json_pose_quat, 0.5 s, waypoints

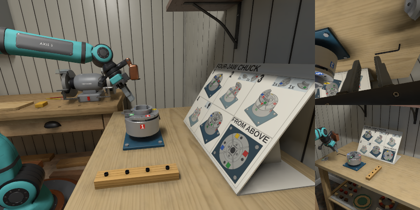R 541 141 969, 51 -4 -86, -3 100 -7, 27. Camera 646 -569 1134, 2 96 -28, 100 -3 -4
{"arm": {"position": [0.541, 0.141, 0.969], "rotation": [0.262, -0.024, 0.964, -0.027], "gripper": 0.027}}

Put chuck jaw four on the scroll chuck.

{"arm": {"position": [0.497, 0.252, 0.912], "rotation": [0.244, -0.014, 0.970, 0.004]}}
